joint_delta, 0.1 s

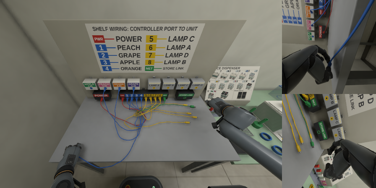R joints -31 66 5 128 7 -48 27, 476 -470 141, 26 -53 -81, 96 21 17, 16, tips 17 24 108, 26 69 109, 6 43 74, -13 40 66. L joints -46 74 -33 127 -63 -67 79, 292 386 22, 33 69 -64, -94 22 -24, 0, tips 16 -34 107, 25 -57 109, 6 -45 63, -14 -43 56. Torso joints 703. Base. Camera 132 -2 621, 71 -2 -70, -3 -100 0

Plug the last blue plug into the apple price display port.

R502500499499500500500499t500500500m500500500r500500500 L530511511519550502465500t502492497i499510493m500500500r500500500 B500500500
